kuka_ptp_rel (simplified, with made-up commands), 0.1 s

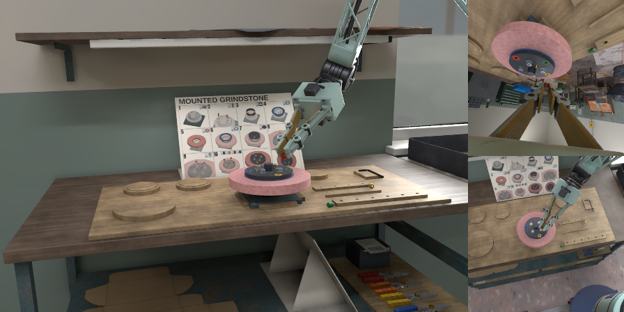R joints -10 39 112 51 74 26, 550 353 158, -52 67 -53, -79 -62 -1, 12. Torso joints 25. Base. Camera -510 732 381, 95 -22 -21, -23 -97 -3

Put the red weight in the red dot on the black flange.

PTP_REL {A1 1.24, A2 2.85, A3 -0.87, A4 4.00, A5 3.44, A6 -1.11}
GRIP(0.2)
